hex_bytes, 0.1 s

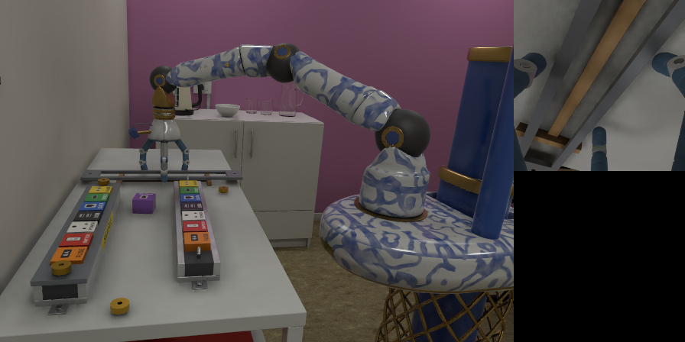R -242 327 1087, 0 100 0, -21 0 98, 112, tips 0 -64 146, 55 32 147, -56 32 147. Base. Camera 1214, 2 28 96, 100 -6 0

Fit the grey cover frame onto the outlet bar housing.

80180381080080080035C800800800800800800800800800800800800
